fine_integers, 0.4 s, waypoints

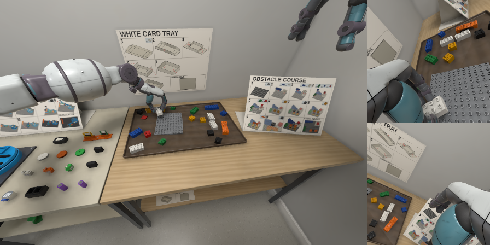R 601 -296 468, 0 0 -100, 100 0 0, 119, tips 21 -14 152, 30 130 154, 6 130 155. L 846 175 83, 1 0 -100, -53 85 0, 26, tips 21 -34 153, 30 -79 154, 6 -80 154. Base. Head 2 41. Camera 245 3 505, 75 2 -66, 3 -100 0
60059,-29624,46760,22207,22217,-9,11900,2128,-1358,15191,2995,12958,15361,574,13026,15451,84568,17507,8300,-8601,30148,-43,2574,2123,-3365,15271,3020,-7938,15426,572,-8021,15411,0,0,0,315,7202

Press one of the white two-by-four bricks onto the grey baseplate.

60059,-29634,46750,22211,22219,-3,11900,2124,-1353,15192,2996,12954,15362,572,13022,15453,86126,15060,7429,-2465,31275,-73,1114,2345,-5839,14506,2962,-6347,14913,601,-7208,15114,-5,12,-2,308,7201
